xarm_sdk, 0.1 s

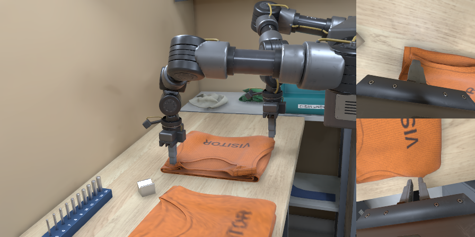R 335 14 984, 0 0 -100, 20 -98 0, 15. L 599 259 935, 5 1 -100, 20 -98 0, 0. Base. Camera -75 1183 1470, 54 -78 -32, -84 -54 -8
right.set_servo_cartesian([335.4, 13.9, 984.0, -179.8, -0.1, 11.4])
right.set_gripper_position(118)
left.set_servo_cartesian([599.1, 258.9, 934.6, 179.9, -2.9, 11.5])
left.set_gripper_position(0)
base.move(0.0, 0.0, 0.0)

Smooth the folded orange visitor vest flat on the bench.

right.set_servo_cartesian([336.0, 14.2, 984.0, -179.8, -0.1, 11.4])
left.set_servo_cartesian([602.1, 259.1, 935.8, 179.9, -3.0, 11.6])
left.set_gripper_position(3)
